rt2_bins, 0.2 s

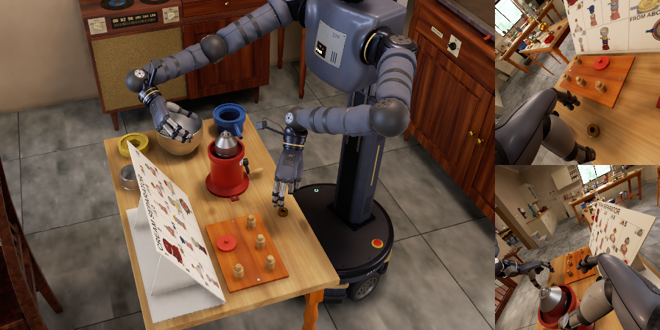R 610 -45 222, -66 56 -50, 65 76 0, 89, tips 15 -5 124, 23 99 125, 6 99 125, -10 40 66, -21 39 59. L 469 226 86, 0 -1 -100, -76 -65 0, 80, tips 15 1 124, 24 -94 126, 6 -94 125, -10 -41 66, -22 -39 60. Base. Camera 1229 1145 1228, -43 -62 -66, -82 57 0

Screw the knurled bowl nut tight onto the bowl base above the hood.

0 128 128 128 128 128 128 20 128 128 128 128 128 128 128 128 128 128 128 128 128 128 128 126 133 113 128 128 128 40 128 128 128 128 128 128 128 128 128 128 128 128 128 128 128 128 128 128
